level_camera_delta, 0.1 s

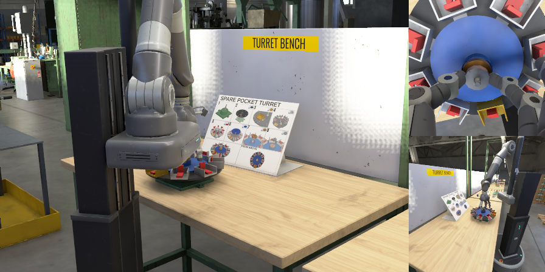R -92 470 1752, 0 100 0, 35 0 -94, 31, tips 0 -28 175, 30 95 176, 0 26 178, -30 95 176. Base. Camera 1450, -1 23 97, 100 3 0

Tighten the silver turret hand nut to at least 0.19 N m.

R500498500501516500486t500525490i500501500m500462483r500501500 B500500500
